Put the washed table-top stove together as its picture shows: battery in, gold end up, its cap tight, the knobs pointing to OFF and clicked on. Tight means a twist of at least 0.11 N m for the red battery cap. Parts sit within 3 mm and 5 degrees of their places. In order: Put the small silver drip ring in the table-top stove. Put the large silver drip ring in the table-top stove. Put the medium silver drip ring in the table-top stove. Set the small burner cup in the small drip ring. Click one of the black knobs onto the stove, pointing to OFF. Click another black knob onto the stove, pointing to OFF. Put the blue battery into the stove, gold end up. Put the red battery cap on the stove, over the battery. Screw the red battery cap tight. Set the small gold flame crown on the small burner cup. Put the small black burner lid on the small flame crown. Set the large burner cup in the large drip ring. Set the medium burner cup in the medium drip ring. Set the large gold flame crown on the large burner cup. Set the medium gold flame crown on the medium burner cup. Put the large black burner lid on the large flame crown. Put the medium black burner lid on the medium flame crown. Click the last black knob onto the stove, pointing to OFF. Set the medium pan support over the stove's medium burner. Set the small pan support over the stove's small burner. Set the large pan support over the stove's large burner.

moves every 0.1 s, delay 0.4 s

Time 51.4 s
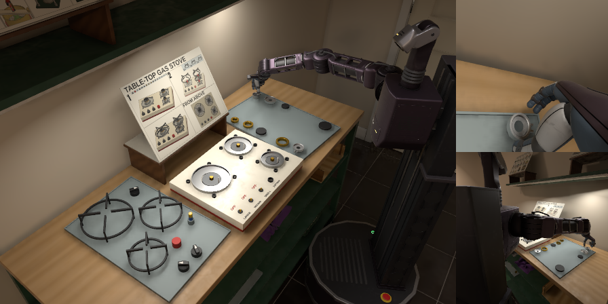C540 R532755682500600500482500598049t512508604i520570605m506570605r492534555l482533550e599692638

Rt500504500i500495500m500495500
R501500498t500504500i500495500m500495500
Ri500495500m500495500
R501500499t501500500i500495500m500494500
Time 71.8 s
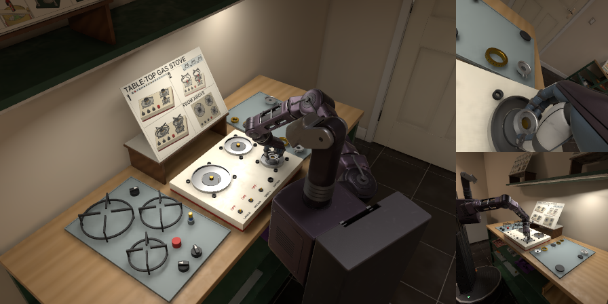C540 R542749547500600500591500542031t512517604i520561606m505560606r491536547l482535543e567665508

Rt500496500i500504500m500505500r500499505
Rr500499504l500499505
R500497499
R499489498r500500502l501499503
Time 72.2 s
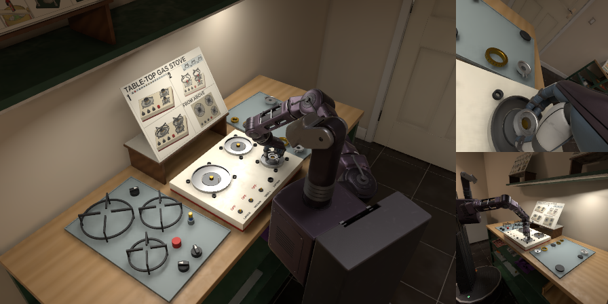C540 R542749547500600500591500542040t512513605i520566606m505565606r491536547l482535543e567666508

R497481495500498500500m500501499l501499502
R491477486500494500500r500500502
R483480474500488500500i500501500r500500502l500500501
R473490460500481499500
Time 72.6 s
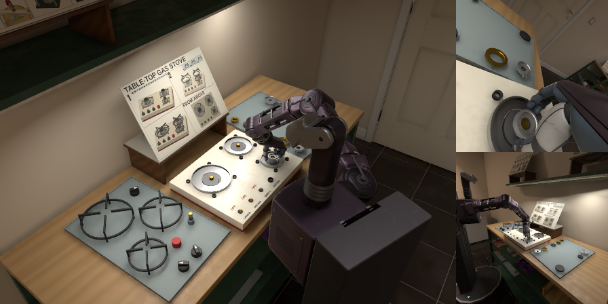C540 R542748547500600500591500542046t512510604i520568606m505569606r491534552l482534548e567665508

R465500450500476499500r500500502e481485491
R462504446500474500500e474488489
R462505444500474500500e471492488
R463505445500474501500e469495487
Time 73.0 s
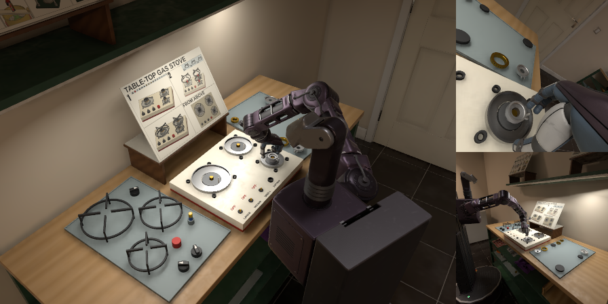C540 R536740539500600500584500553047t512510604i520569606m505570605r491534554l482533550e568658506

R463506445499474500500
R463506444499474500500
R463506444499474500500
R463506444499474500500
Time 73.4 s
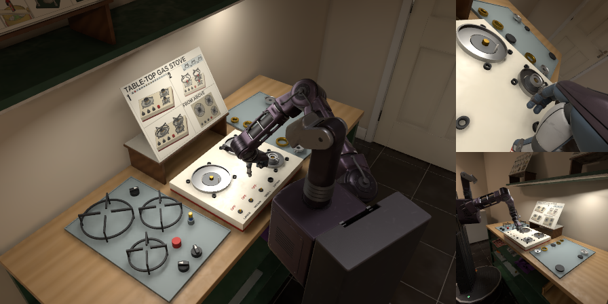C540 R520742516501600501558499582047t512510604i520569606m505570605r491534555l482533550e557653501

R463506445500474500500e468516484
R463506446500474501500e472522487
R463506446499474501500e470519480
R463507446499474500500e470516476
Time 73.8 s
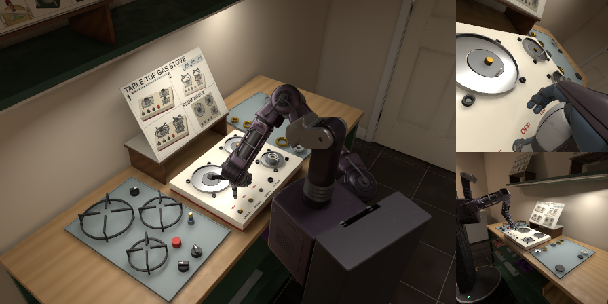C540 R504745492501600500521500598047t512510604i520569606m505570605r491534555l482533550e542653494

R463508446500474500500e471518474
R464509448500475501500e475520476
R469509454499478501500e480521479
R479510470499485501500e488518487
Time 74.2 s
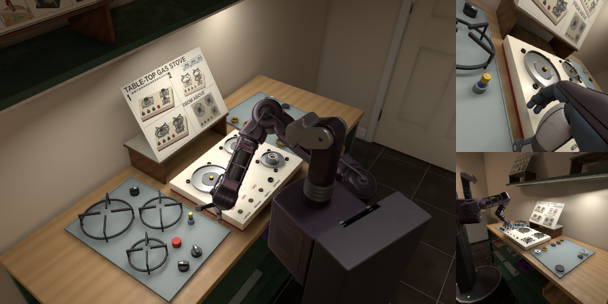C540 R488747468501600500482500598047t512510604i520569606m505570605r491534555l482533550e528661486

R489509485500492501500e494514494
R496505495
hold
hold
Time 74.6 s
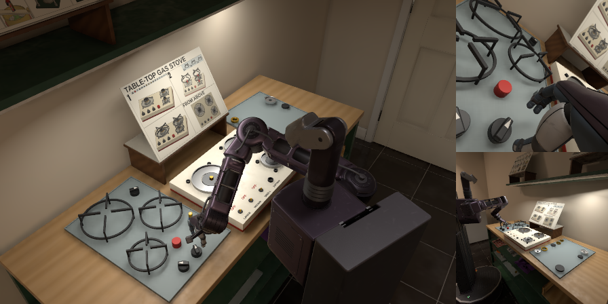C540 R474751447501600500449500586047t512510604i520569606m505570605r491534555l482533550e517669475

hold
hold
hold
R500501501
hold
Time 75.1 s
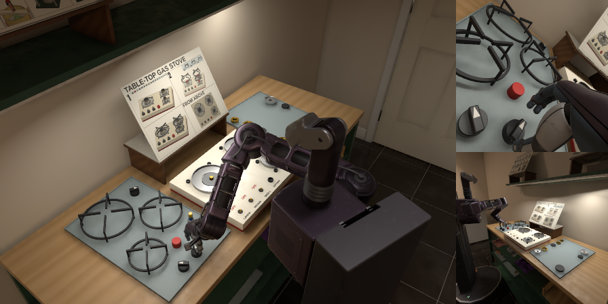C540 R472753444500600500445500584047t512510604i520569606m505570605r491534555l482533550e515673473

hold
R501501500
R502504499
R503509497
R502515497
R501518499t500505500i500496499m500495500
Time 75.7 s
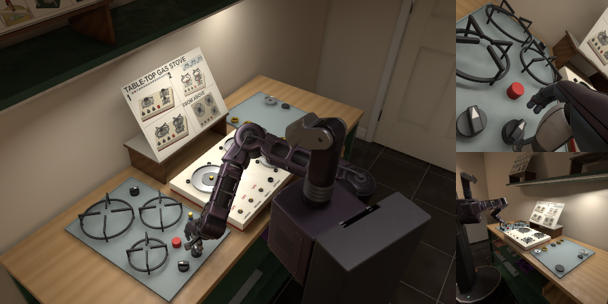C540 R472754445500600500445500584047t512510604i520569606m505570605r491534555l482533550e515673473

R500514500e501514503
R500507500i500495500
R501503499t500504500i500495500m500495500
Rt500504500i500495500
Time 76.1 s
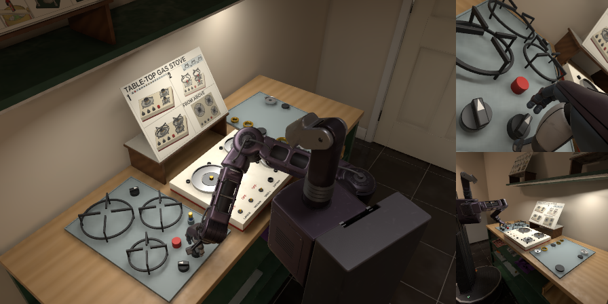C540 R473759444500600500445500584047t512510604i520569606m505570605r491534555l482533550e514676473

R500501499t500504500i500495500m500496500
Rt500504500i500496500m500496500
Rt500499500i500501500m500496500
Rt500501500i500499500m501500500
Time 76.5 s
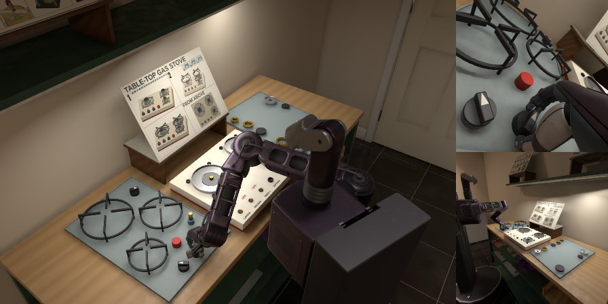C540 R473762444500600500445500584035t512515605i520563605m505563605r491534555l482533550e514680473

Rt501508498i499496499m500498499r500500499
Rt502516497i499493499m500496498r500500497l501500498
R500499500t501514497m500495498
R500494500i499493499m500494499
R501488502500499500500i499492498r500500498l501500498
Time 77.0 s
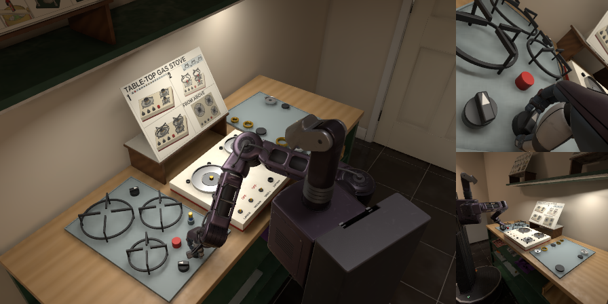C540 R473762444500600500445500584033t512516605i520561605m505560605r491534555l482533550e514681473

R501484508500498500500t501512497r500500498
R501482516500497500500m500494498r500500498l500500498
R504483532499495500500e526493534
R508484546500492500500t501514497r500500498l500500498e539503546
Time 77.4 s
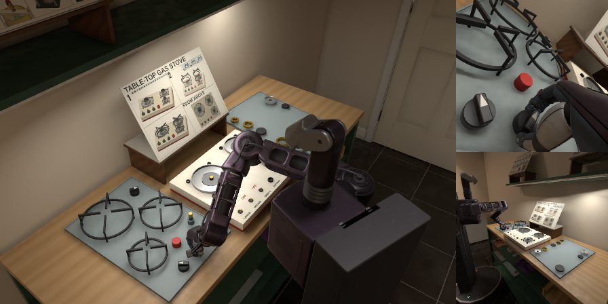C540 R473760444500600500445500584029t512518604i520561605m505560605r491534553l482533548e514680473

R514485552500490500500t501515497r500500498e550507550
R519485550500490500500t501517496i499492499m500493498l500501498
R525487546500490500500t502518496i499491499r500501498
R531487542501489500500
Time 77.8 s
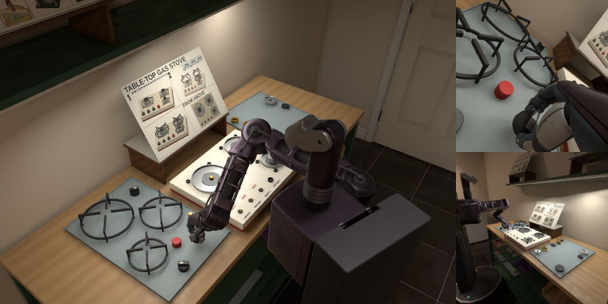C540 R474753455500600500440500580029t512518604i520560605m505559605r492534551l482533546e521675482

R538489537501489500500i499490498l500501499e560484524
R544492531500490500500t501517496r500501499e562486518
R548493525500490500500e566489513
R549494519500490500500e564492506
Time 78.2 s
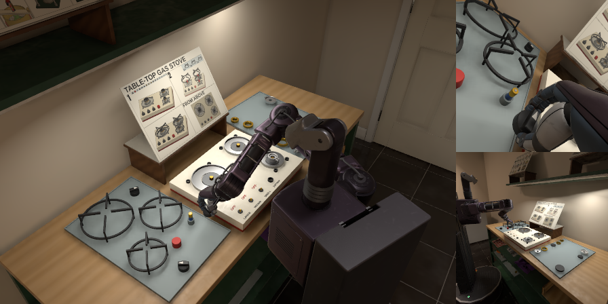C540 R483747477500600500428500569029t512518604i520560606m505559605r492534548l482534544e543674500

R544498512500492499500e560499503
R537501507500494499500e553510500
R525504503500496499500
R514505501500498500500
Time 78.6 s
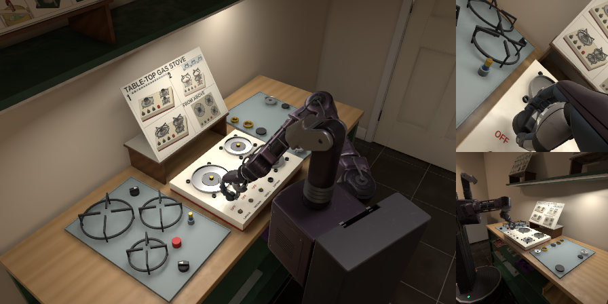C540 R503743490500600500418500557029t512518604i520560606m505559605r492535547l482535543e570668509

hold
R501501499500500499500
hold
hold
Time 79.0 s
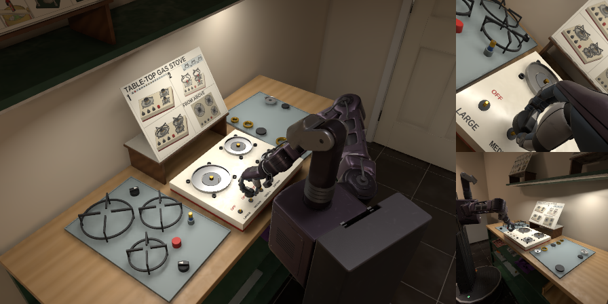C540 R517744493500600500413500549029t512518604i520560606m505559605r492535547l482535543e592671509

hold
hold
R498499499
hold
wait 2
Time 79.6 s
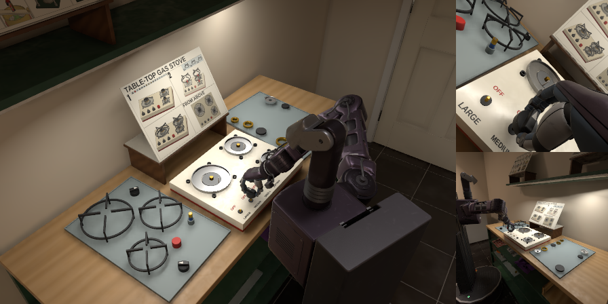C540 R518745493500600500413500549029t512518604i520560606m505559605r492535547l482535543e594671509

R500501499
R500503498t503517496m499492497r500501499
R500505498
R500505498
R500505499
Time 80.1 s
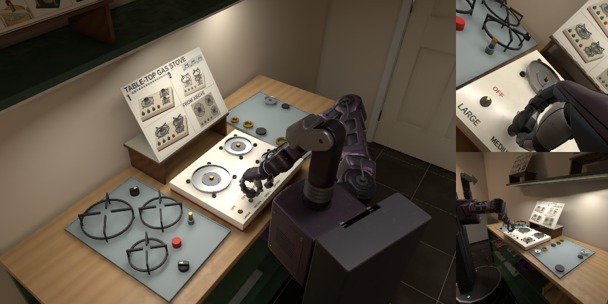C540 R518745493500600500413500549029t512518604i520560606m505559605r492535547l482535543e593671509

R500506499
R500506499
R499505499
R499505499
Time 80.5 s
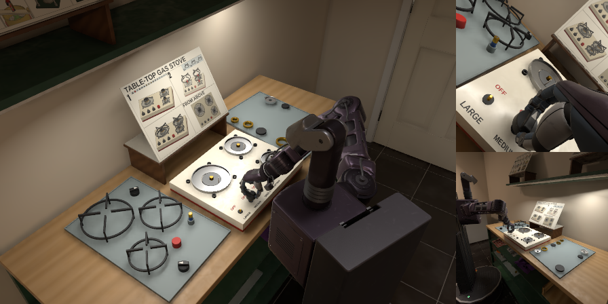C540 R518747493501600500413500549029t513518604i520560606m505559605r492536547l482535543e593673509

R499505499
R500505499t500517496m500493498
R500505499
R500505499e504511500
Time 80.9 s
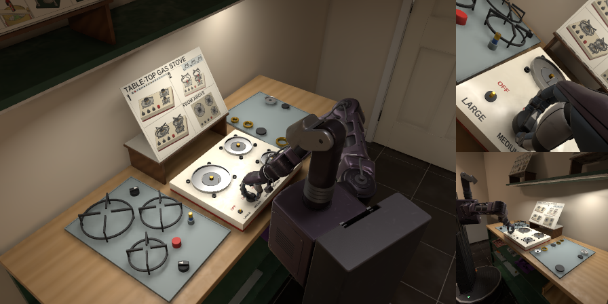C540 R518749493501600500413501549029t513518604i520560606m505559605r492536547l482535543e593675510

R500505499e506513500
R500503499e504507500
R499500499e498497500
R499500499
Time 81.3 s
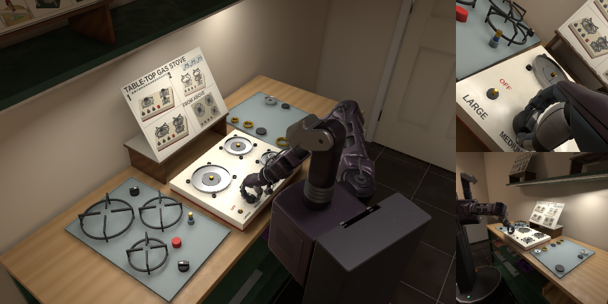C540 R518751493500600500413500549029t512518604i520560605m505559605r492536547l482535543e593677510

R499500499500500500500
hold
hold
hold
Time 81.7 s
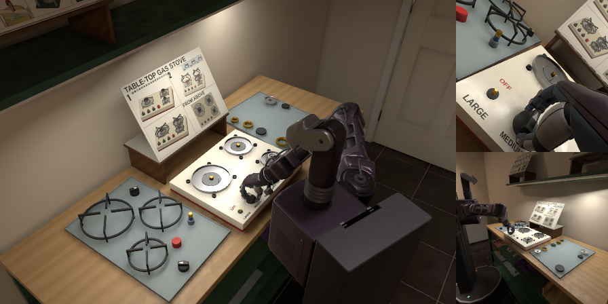C540 R518751493500600500413500549029t512518604i520560605m505559605r492536547l482535543e594679510

R500499499
hold
R499499499
hold
hold
R499498499
hold
hold
R500500499
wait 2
R499499499
Rt500515496i500492498m500495498
Rt500506499i500497499m500498499
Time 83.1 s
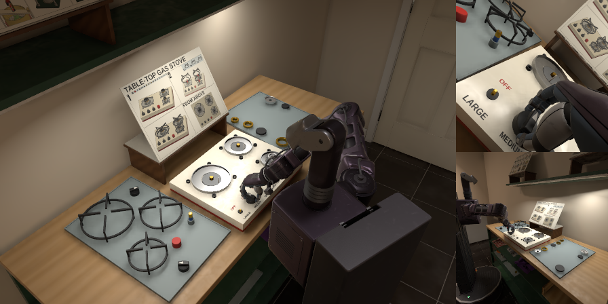C540 R518751493500600500413500549029t512518604i520560605m505559605r492536547l482535543e594679510

Rt500499500i500501500m500501500
Rt500497500i499503500m500503500
Rt500496500i500505500m500505500
Rt500494500i500507500m500507500r500499503l500500502
R500500499i500505500l500499503
Rt501498500m501503500r500498506l500499505
Rr500499503
R500494499
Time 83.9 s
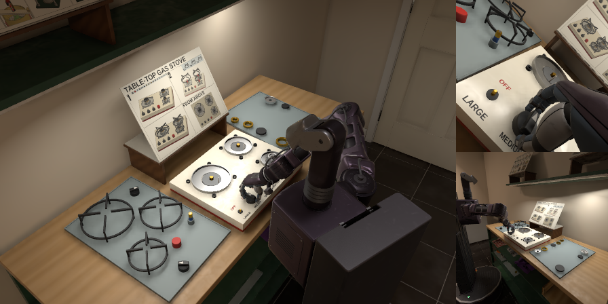C540 R518751493500600500413500549035t512515605i520562605m505562605r492536547l482535543e593679510

R500487499r500500502l500500501
R498479496l500500501
R494473493500498500500t500498500i500502500m500502500
R485479483500494500500r500500502l501499502
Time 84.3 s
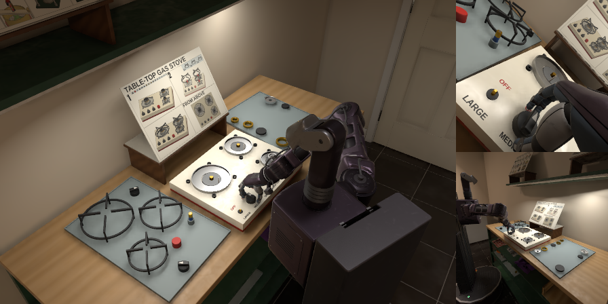C540 R518751493500600500413500549044t513511605i520567605m505567605r492534552l482534547e594679510

R475491472500491500500e467490503
R467501464500488500500e453496503
R463506460500486500500
R463507458500486500500
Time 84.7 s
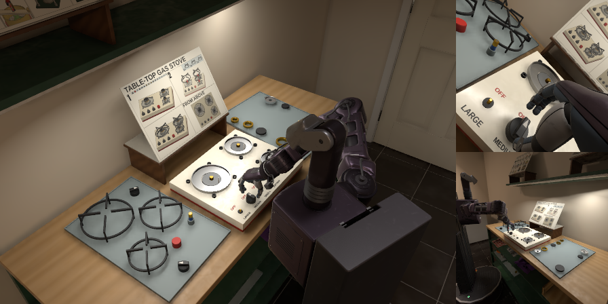C540 R517743492500600500413500548044t513511605i520567605m506567605r492534554l481534549e594673509

R464507458500486500500e448507493
R464507458500485500500e447506487
R463508458500485500500e450506485
R463508458500486501500e452507481
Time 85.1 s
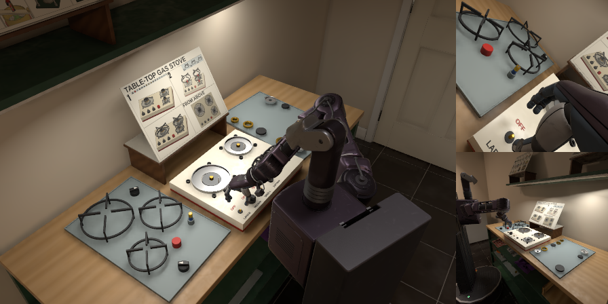C540 R504742477500600500405500532047t513509604i520569605m506569605r492534555l482533550e575671510

R463508458500486501500
R463507458499486501500
R464507459499486501500
R468508463500487501500e471520479
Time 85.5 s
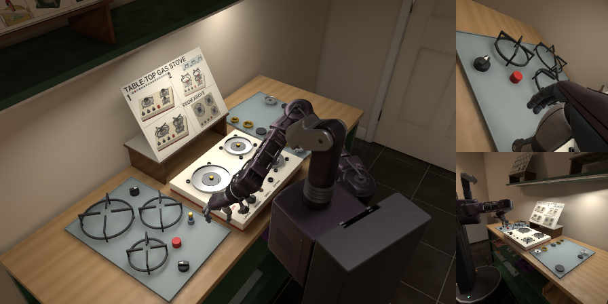C540 R488745459501600500401501511047t513509604i520569605m506569605r492534555l482533550e551674505

R472509469500489500500
R481509479500493500500e487527488
R490508489500496501500e496526495
R496505496e499514498
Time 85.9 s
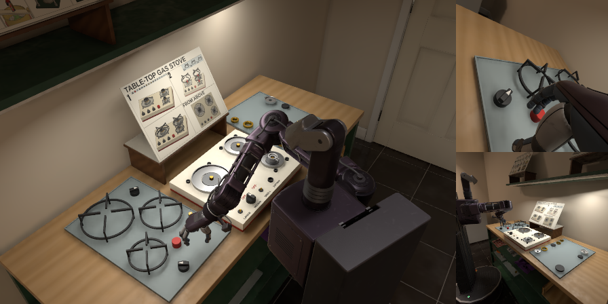C540 R472749441500600500401500490047t513509604i520569605m506569605r492534555l482533550e532678494

Re500505499
hold
hold
hold
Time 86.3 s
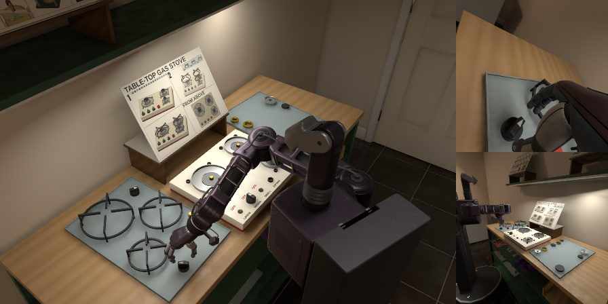C540 R464753431501600500403501478047t513509604i520569605m506569605r492534555l482533550e526688488

hold
hold
R501500500
hold
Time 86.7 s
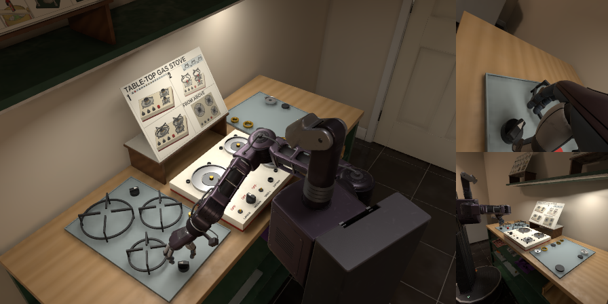C540 R463753431500600500403500477047t513509604i520569605m506569605r492534555l482533550e526689488

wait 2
R501506498e501511500
R502512498501500500500e503522500
R501516499e506529500
R500518500t500506500i500495500m500495500e506529498
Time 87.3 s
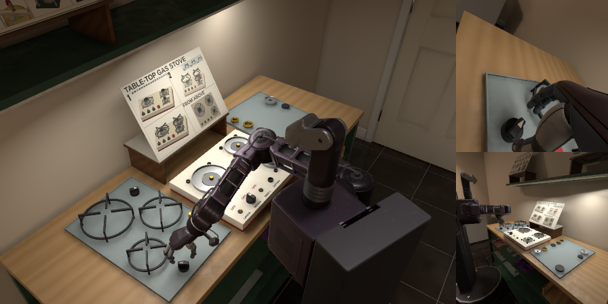C540 R463753431500600500403500478047t513509604i520569605m506569605r492534555l482533550e526689488

R500514500e505522498
R500508500i500495500e504514499
R500504499t500504500i500495500m500496500e504510500
Rt500504500i500495500m500496500e503510499
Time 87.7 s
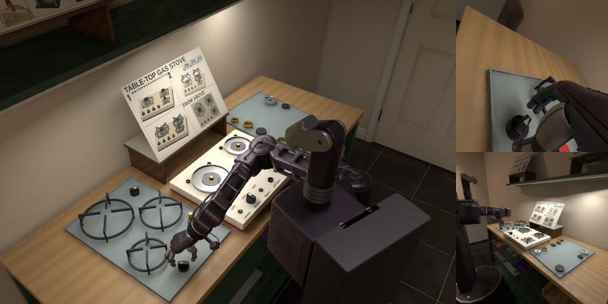C540 R464758430500600500403500478047t513509604i520569605m506569605r492534555l482533550e527697488

R500501499t500504500i500495500m500496500
Rt500499500i500495500m500496500e503508499
Rt500501500i500499500m499500500
Rt500509498i500496499m500498499l500500499
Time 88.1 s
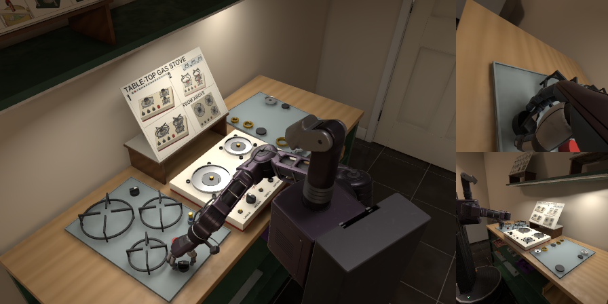C540 R464762431500600500403500477036t513515605i520563605m505564605r492534555l482533550e529704487

Rt501517496i499494498m500496498r500500497l500500498
Rt502520495i499492498m500493498l501500498
R501499499i499491498m500492498l501500498
R501493500t502517496i499490498m500491498r500500498l501500498e503504501
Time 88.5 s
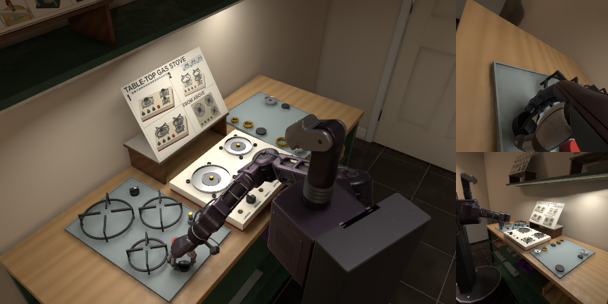C540 R464762430500600500403500477032t513515605i520560606m505560605r492534555l482533550e530708487

R502487502r500500498l500500498e505504503
R507484508500502500500r500500498l500500498e506493509
R513482515500504500500r500500498l500500498e512487516
R523483526500507500500e524488523
